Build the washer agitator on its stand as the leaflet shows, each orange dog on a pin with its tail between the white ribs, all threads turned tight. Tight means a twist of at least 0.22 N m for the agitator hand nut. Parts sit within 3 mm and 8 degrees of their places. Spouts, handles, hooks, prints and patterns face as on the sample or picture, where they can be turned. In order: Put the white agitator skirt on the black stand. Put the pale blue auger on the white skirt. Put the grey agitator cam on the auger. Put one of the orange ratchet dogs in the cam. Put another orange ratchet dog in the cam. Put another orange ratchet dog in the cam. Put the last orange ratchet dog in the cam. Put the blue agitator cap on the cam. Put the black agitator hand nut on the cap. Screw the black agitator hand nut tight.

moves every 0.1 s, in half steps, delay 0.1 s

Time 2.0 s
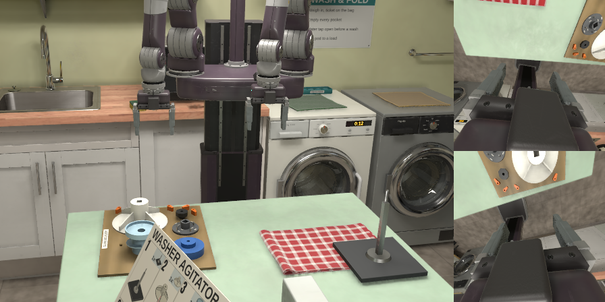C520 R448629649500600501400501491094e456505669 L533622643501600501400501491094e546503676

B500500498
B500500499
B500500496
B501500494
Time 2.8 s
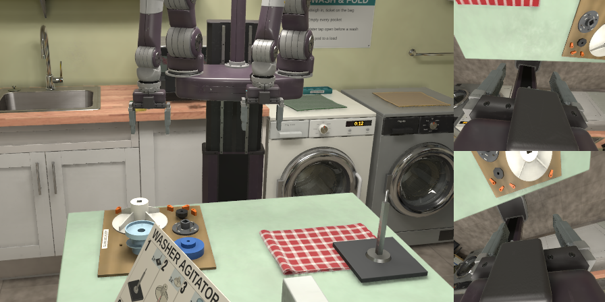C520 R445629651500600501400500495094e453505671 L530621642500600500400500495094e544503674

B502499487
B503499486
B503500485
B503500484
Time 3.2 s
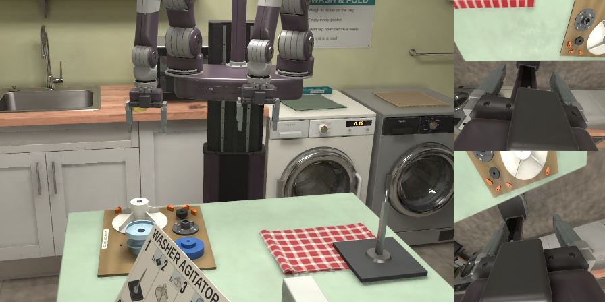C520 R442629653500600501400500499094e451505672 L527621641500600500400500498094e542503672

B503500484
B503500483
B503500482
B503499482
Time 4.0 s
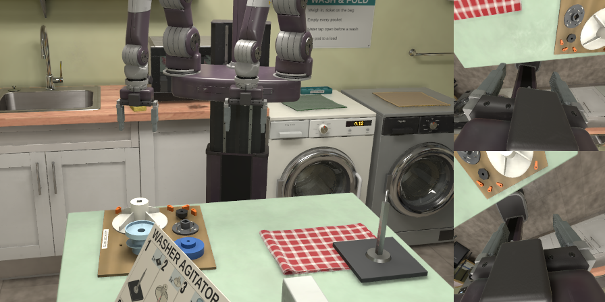C520 R435629658501600501400500509094e445505676 L517621637501600500400501509094e536503667

B503499482
B503500483
B503500483
B503500484
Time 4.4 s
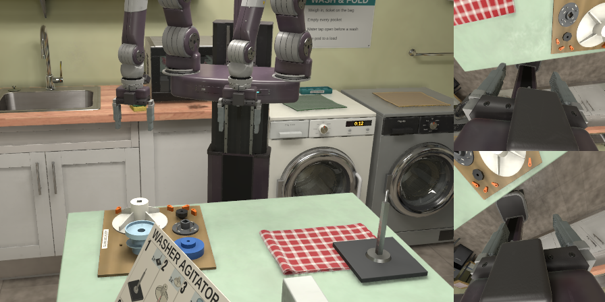C520 R431629661500600501401500515094e442505679 L512621635501600500401501514094e532503664

B503499485
B503499486
B503500486
B502500488
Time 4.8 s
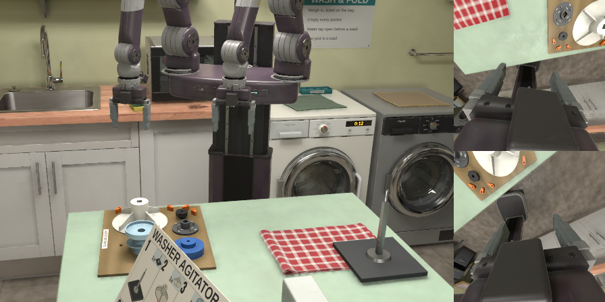C520 R428629663501600501402500519094e440505681 L508621634501600500402500518094e529503662

B502500489
B502500491
B501500492
B501500494
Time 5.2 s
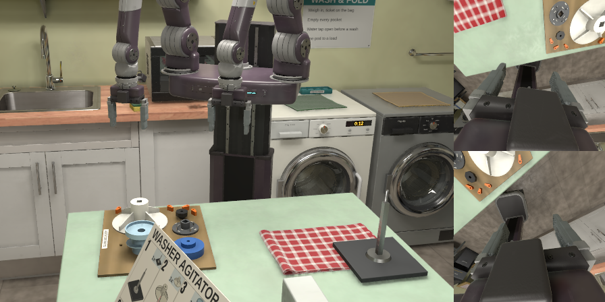C520 R427629665500600500402500522094e439505682 L506621634501600500402500521094e528503661

B501500495
B501500497
hold
hold
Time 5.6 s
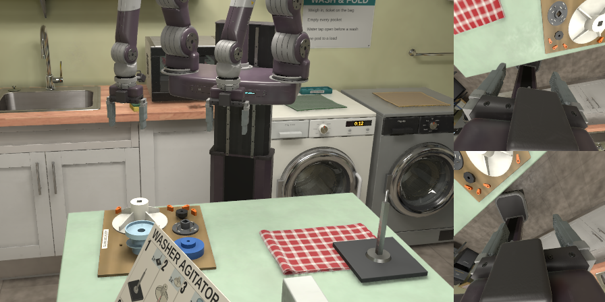C520 R426629666500600501403500523094e438505683 L505621634501600500402500522094e527503660

hold
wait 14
L497502501500504500500
L491504499499508502500
L482510498499516502500
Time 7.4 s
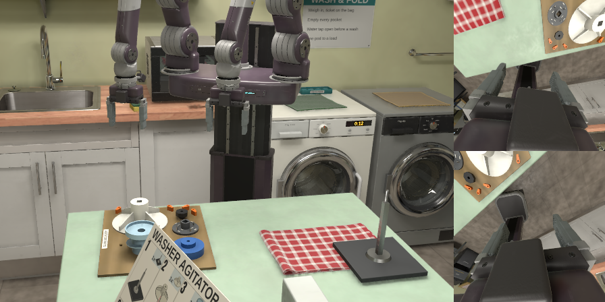C520 R426629666500600501403500523094e438505683 L504622633501600500403500524094e526504660

L474516495500524500500
L465522492500532500500
L458526492500536500500
L453526491499538502500
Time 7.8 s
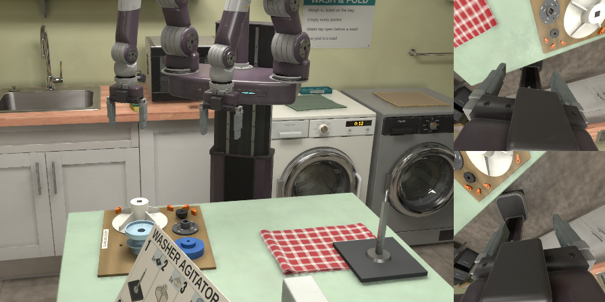C520 R426629666500600500403500523094e438505683 L498626632500600500409500542094e520509657

L454526490499538502500
L454528490499538502500
L453528489499536502500
L447530487493530507500
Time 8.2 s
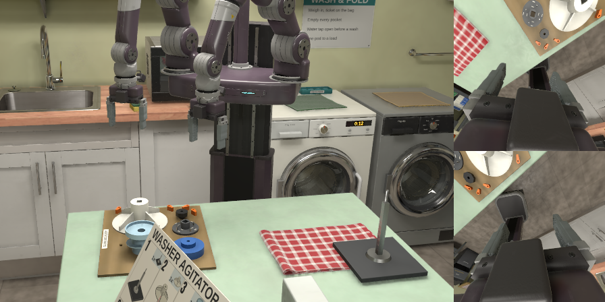C520 R426629666500600500403500523094e438505683 L489631630500600500422500562094e515514655

L443530485485522516500
L440532483478516524500
L436530481475510527500
L435532479476506530500
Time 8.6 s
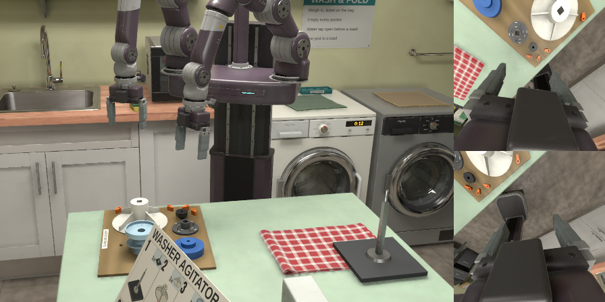C520 R426629666500600501403500523094e438505683 L477638626491599492434500575094e508520654

L435532479475506531500
L434532481475506531500
L433530483475506531500
L434528481474506533500
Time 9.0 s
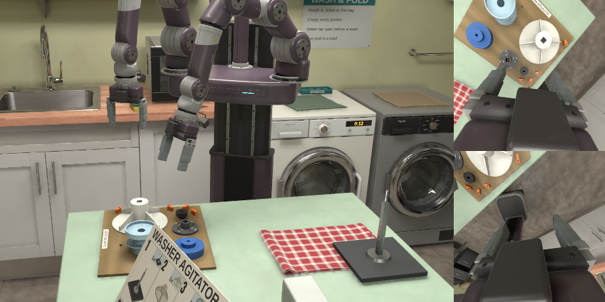C520 R426629666500600500403500523094e438505683 L462645622471593477438500579094e503529654

L435528482476506534500
L441526484478504531500
L449526486480504528500
L463528491486502522500
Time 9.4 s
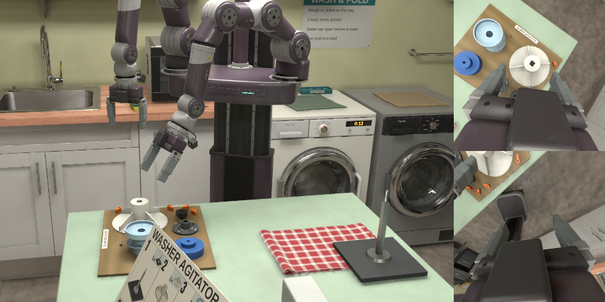C520 R426629666500600500403500523094e438505683 L447653618449578463442500581094e496544653

L477528495491502513500
L491524496496500507500
L498518499
hold
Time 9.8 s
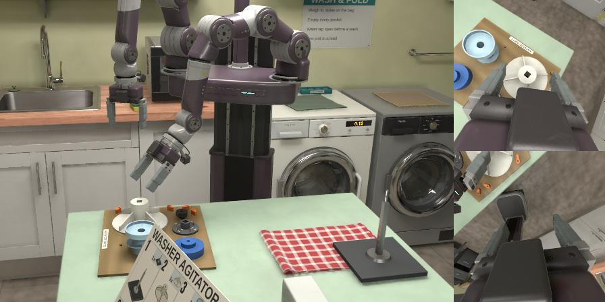C520 R426629666500600500403500523094e438505683 L442658616443571460443500582094e495551653

hold
L503498502499500502500
hold
L502498501
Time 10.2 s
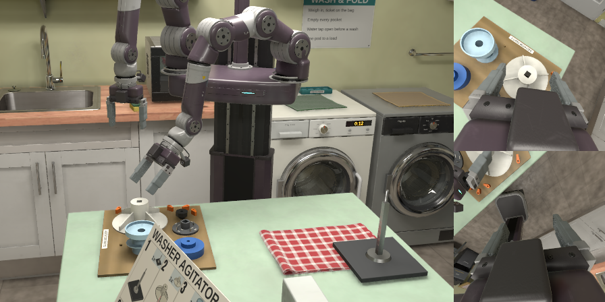C520 R426629666500600500403500523094e438505683 L442659616442571459443500582094e494553653

hold
hold
L503496502
hold
L503496502
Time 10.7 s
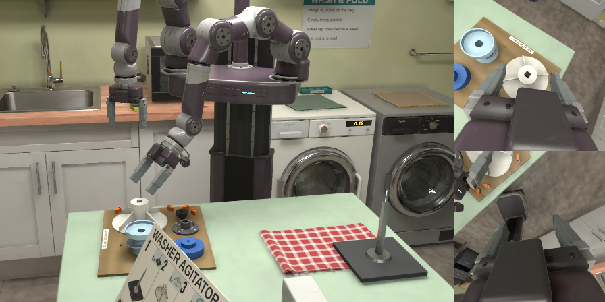C520 R426629666501600501403500523094e438505683 L442659616442571459443500582094e494552653

hold
hold
hold
L500506500500500500481
L495518497
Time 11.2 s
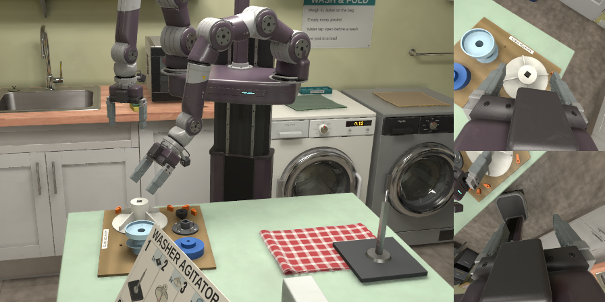C520 R426629666501600501403500523094e438505683 L442659616442571459443500582093e494552653

L491534492
L488544490
L490548494
L497544498
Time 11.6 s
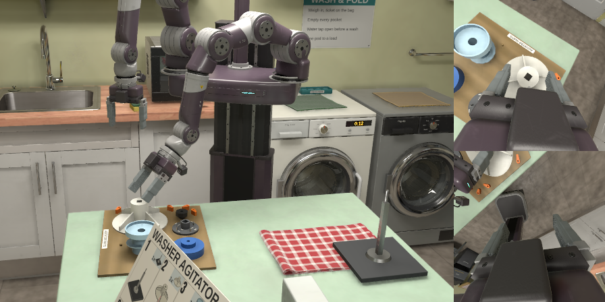C520 R426629666500600500403500523094e438505683 L440668614442571459443500582075e493562652

L502534501
L503520502
hold
hold
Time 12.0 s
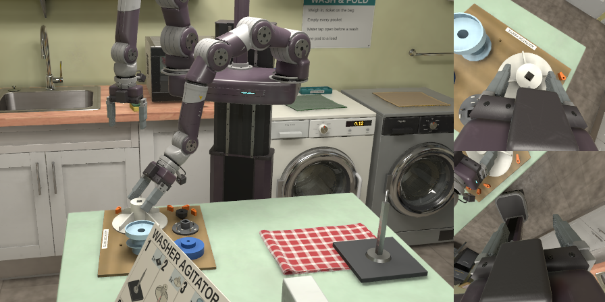C520 R426629666500600500403500523094e438505683 L440674614442571459443500582075e493568652

hold
L502498501500500500460
L502498501500500500460
L502498501500500500460
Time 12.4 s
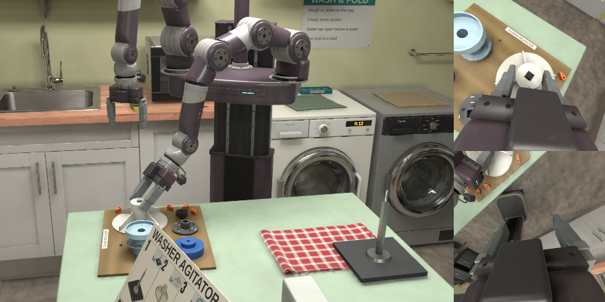C520 R426629666501600500403500523094e438505683 L439674614442571459443500582051e493568652

L502498501500500500490
L502498501500500500490
L502498501500500500490
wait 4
L502488501
R502498501499500502500 L503474499
L506452499
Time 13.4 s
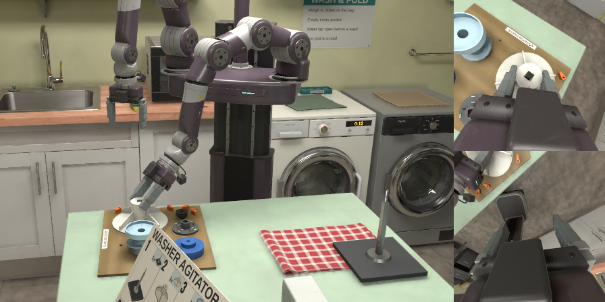C520 R425629665500600500403500523094e438505683 L439672614442571459443500582051e493565652

L516436501499496502500
L544432495499490502500
L575438487500486500500
L595444482500482500500
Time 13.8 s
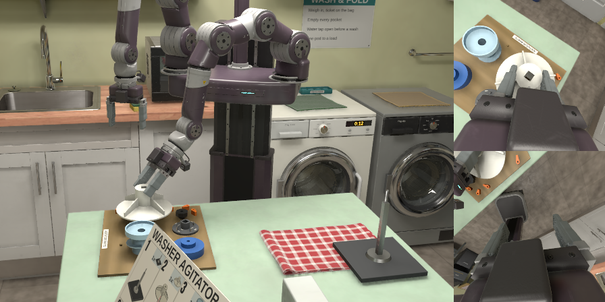C520 R425629666500600500403500523094e439505683 L445661613444571457439500579051e495555652

R504498500 L597446482500480500500
R506494494 L599448483500480500500
R510488485 L598446485500480500500
R519480467 L599446483499478502500
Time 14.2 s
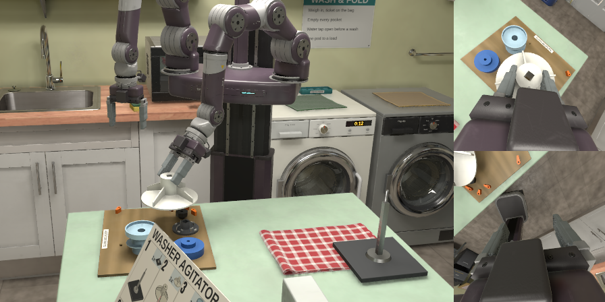C520 R426628664500600500403500523094e440504683 L467648609451571449428500569051e506539648

R525472450 L599446483499476502500
R533462433 L602448482500474500500
R538456422 L602446482500474500500
R539454418 L599446483498474499500
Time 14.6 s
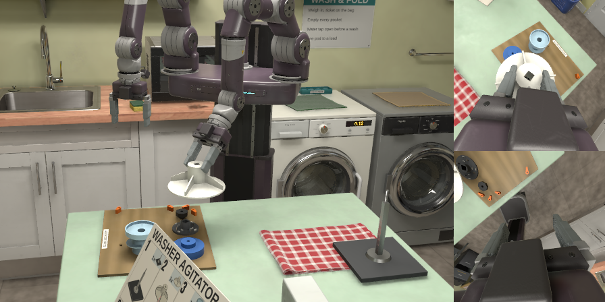C520 R432621651499600501403499523094e446502680 L487638605460571442417500556051e517528647

R540454416 L599446483498472499500
R541454414 L601446484500472500500
R540454416 L601446484499470502500
R535458423 L595450485499472502500
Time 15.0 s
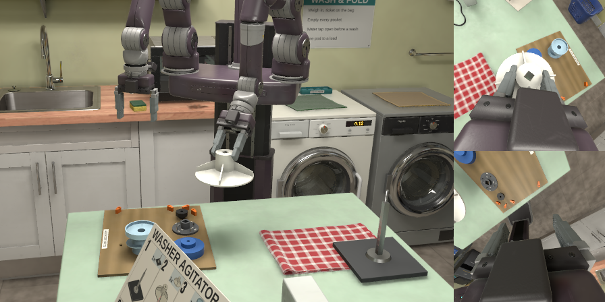C520 R439613635499600501403499523094e451501678 L505628602470571436409500542051e526520648

R532462432 L584454488498474499500
R526470445 L570462491498478499500
R520476458 L555470492500482500500
R513484473 L538478496500488500500
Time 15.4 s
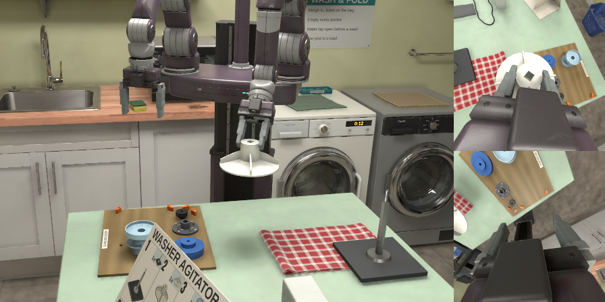C520 R445606621499600501403499523094e455503672 L522619599482571432403500525051e537510652

R508490484 L523484498500492500500
hold
R500496500 L503496502
hold
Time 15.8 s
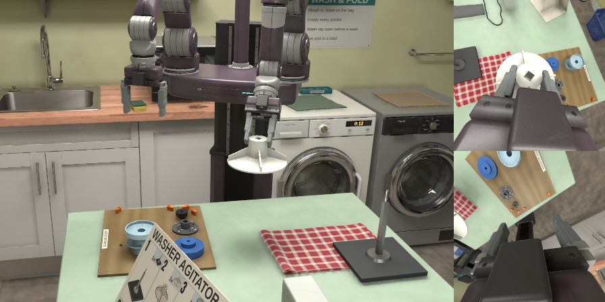C520 R446604618500600500403500523094e456503671 L525618599484571431402500522051e539509653

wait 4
R501498506
hold
hold
hold
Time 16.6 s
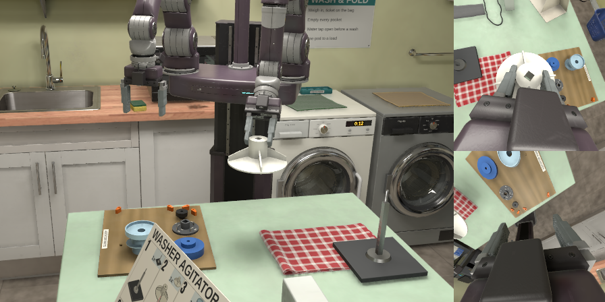C520 R446604618500600500403500523094e456503672 L525618599484571431402500522051e539509653

B498501499
B493505496
L500496504 B486511492
B479517488
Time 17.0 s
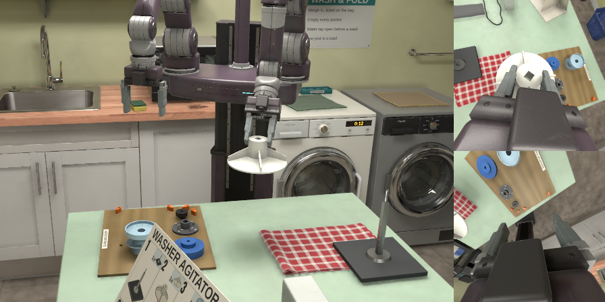C520 R446605620500600500403500523094e456503673 L525618599484571432403500522051e540509653

B471523484
B464529480
B458534476
B454538473
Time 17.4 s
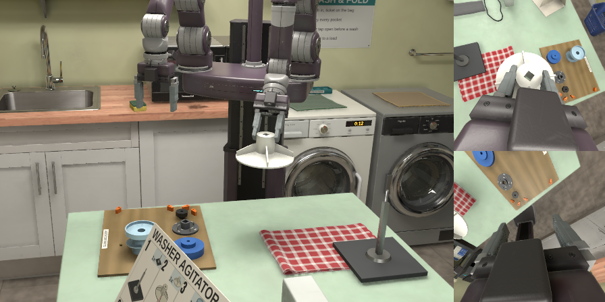C520 R456604636500600500404500529094e470502689 L533618612480571432404500528051e552509664

B451540471
B447543469
B445544468
B443547467
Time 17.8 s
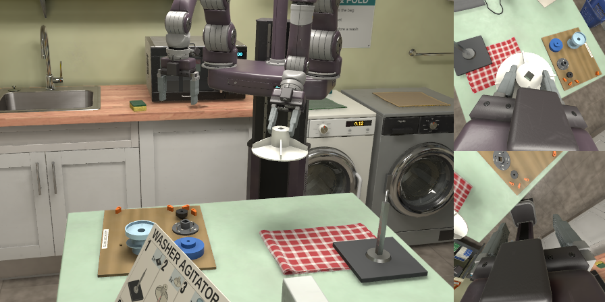C520 R471604658500600500407500537094e489503709 L546618626474571435407500536051e568509678

B444547467
B445546468
B448543470
B451540471
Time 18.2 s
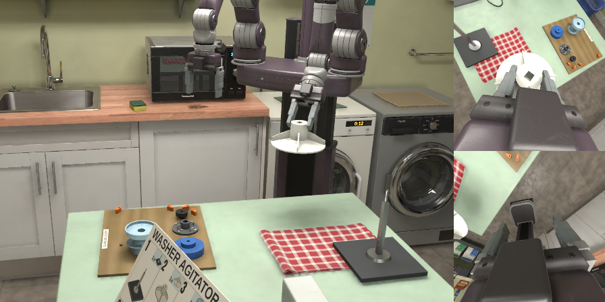C520 R488604678500600500411500545094e507503725 L560618640469571437410500544051e584509687

B454536473
B459532477
B465528480
B472523484
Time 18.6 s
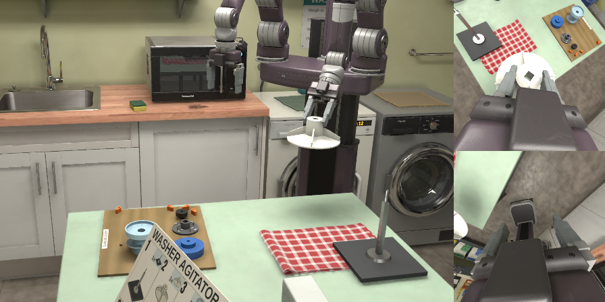C520 R505604695500600500415500552094e530503743 L574618652464571440414500551051e604509698

B479517488
B486511492
hold
B499504498
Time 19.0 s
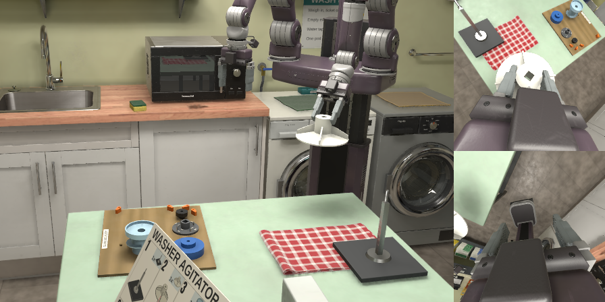C520 R512604700499600500416499554094e537503747 L579618655462571441415499553051e609509701

B501511496
B501520493
B501529490
L516498498499500502500 B501537487
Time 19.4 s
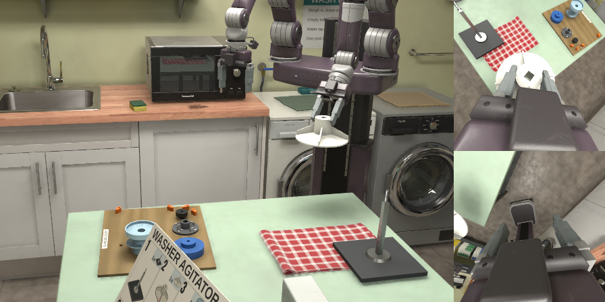C520 R514605698500600500417500556094e543503744 L580618652462571441416500555051e614509697

B502546484
B503552481
B503558479
B503562478
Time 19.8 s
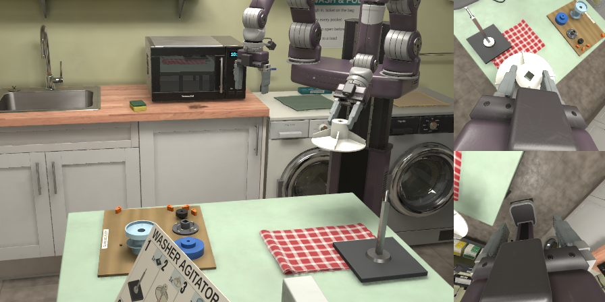C520 R527604692500600500419500559094e554503738 L591618643459571442419500558051e623509688

B503567477
B504571475
B504573474
B504573474
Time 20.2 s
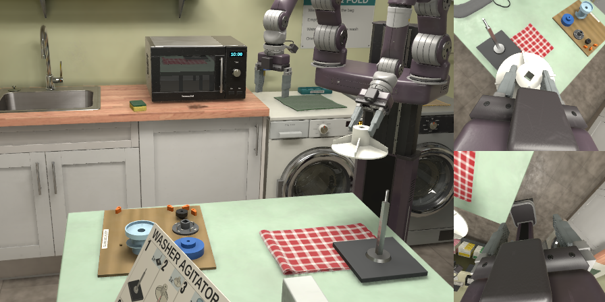C520 R546604679500600500424500565094e579503722 L606618625454571446424500565051e643509666

B504573474
B504571475
B504568476
B503565477
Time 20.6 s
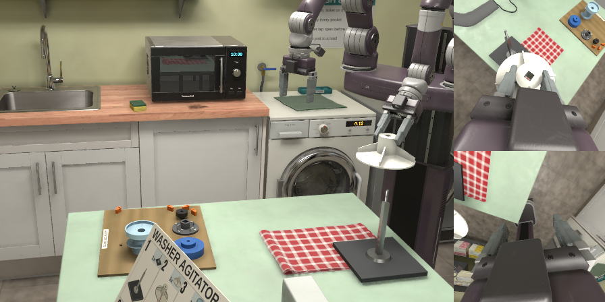C520 R563604666500600500429500571094e599503706 L619618607450571450429500570051e659509646

B503561478
B502555480
B502548483
B502541485
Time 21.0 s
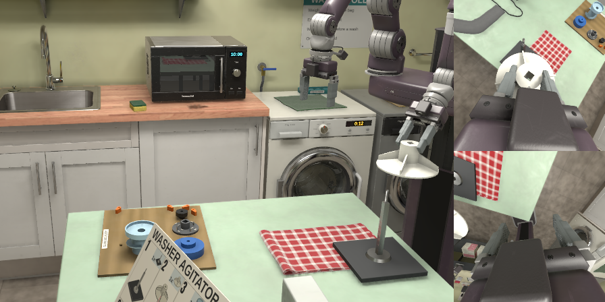C520 R575604656500600501433499574094e611503696 L628618595448571452432500574051e668509633

L498496506 B502533488
B501525491
B500516495
hold
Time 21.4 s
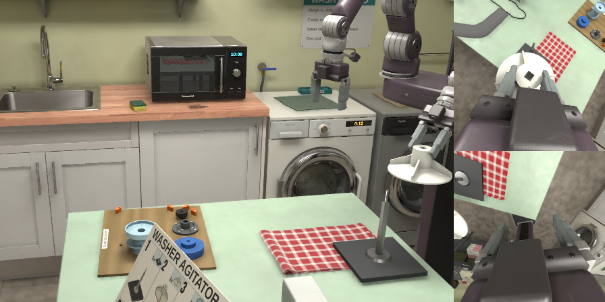C520 R582604649500600501436499577094e621503687 L633618586446571454435500576051e676509621

hold
hold
hold
hold
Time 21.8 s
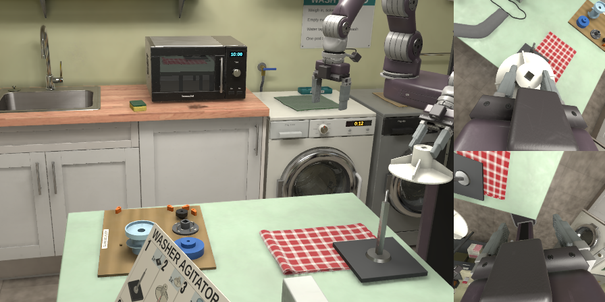C520 R581604650500600500436500577094e621503686 L632618587446571454435500576051e676509621

hold
hold
hold
hold
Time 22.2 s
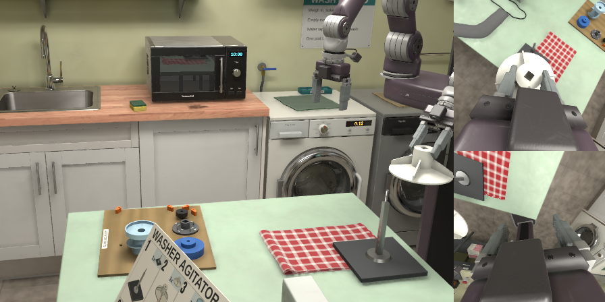C520 R582604649500600500436500577094e621503686 L633618586446571454435500576051e676509621

hold
hold
L495498497
L488498490
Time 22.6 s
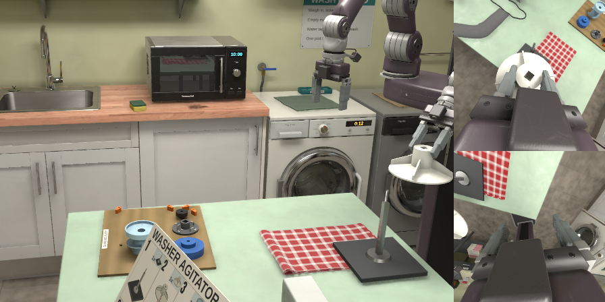C520 R582604649500600500436500577094e621503686 L632618586446571454435500576051e676509621

L472498480
L457498470
L442498460
L434498455
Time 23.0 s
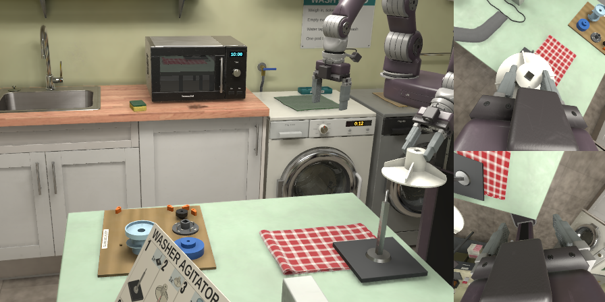C520 R582604649500600500436500577094e621503686 L623619580446571454435500576051e673511619

L435498453
L442498458
L454496468
L465496477
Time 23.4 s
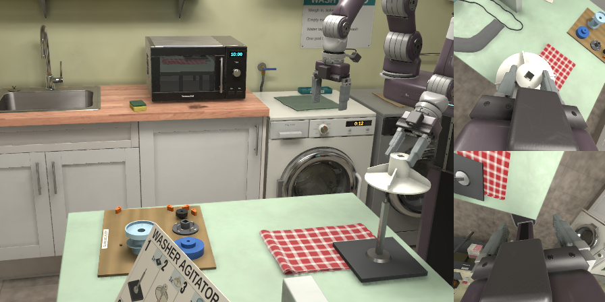C520 R581604649500600500436500577094e621503686 L610619571447571454435500576051e668516615

L476494485
L487496491
L495496497
hold
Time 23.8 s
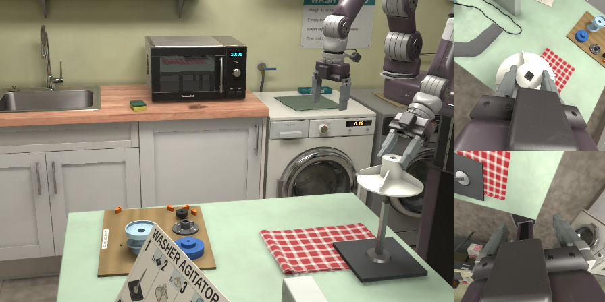C520 R582604649500600500436500577094e621503687 L607619568446571454435500576051e666517614

hold
hold
L499506497
L497518493500498500500
L499534494
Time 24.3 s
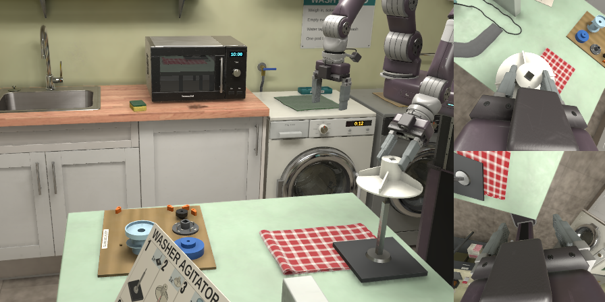C520 R582604650500600500436500577094e621503686 L606620568447571454435500576051e666518614

L499546497
L502554501
L503554502
L503554502
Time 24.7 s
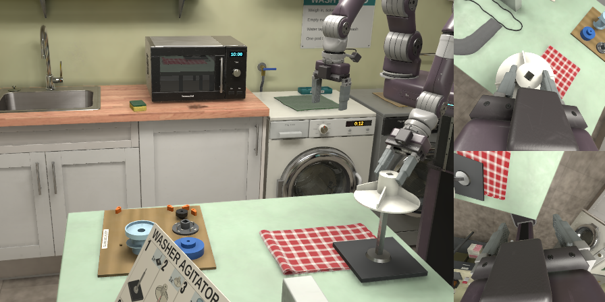C520 R582604649500600500436500577094e621503686 L605632567446570454434499575052e661528610

L506558502
L502558501
L502556501
L503554499
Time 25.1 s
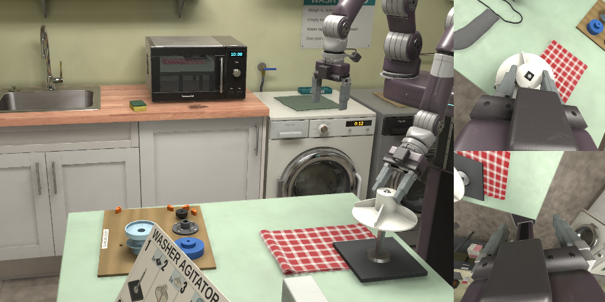C520 R581604650500600500436500577094e621503686 L606645567447571454434500575051e657538607

L504556500
L503554499
L503556499
L503556499
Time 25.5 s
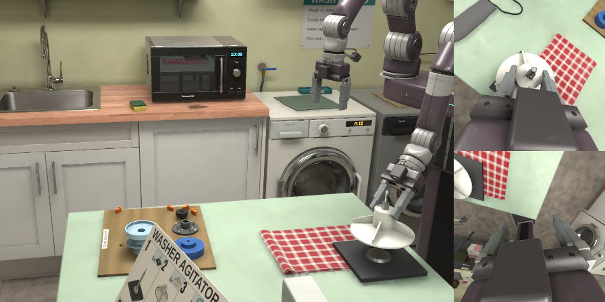C520 R582604650500600500436500577094e621503686 L606657567447571454434500575051e654549606

L503556499
L504548498
L504538498
L504526498
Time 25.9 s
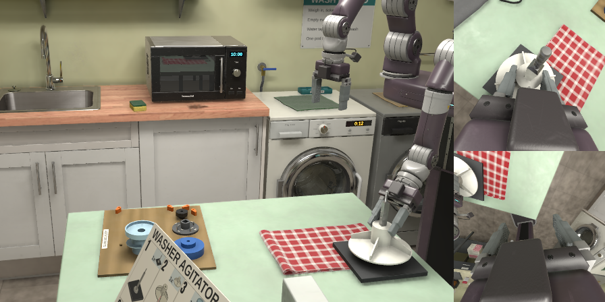C520 R581604650500600500436500577094e621503686 L606667568447571454435500576051e653559605

L504516498
L502506497
hold
hold
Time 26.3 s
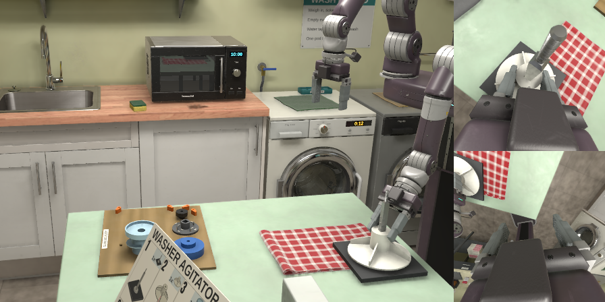C520 R582604650500600500436500577094e621503686 L606669568446570454435500576051e653562605

hold
L504502498500498500524
hold
hold
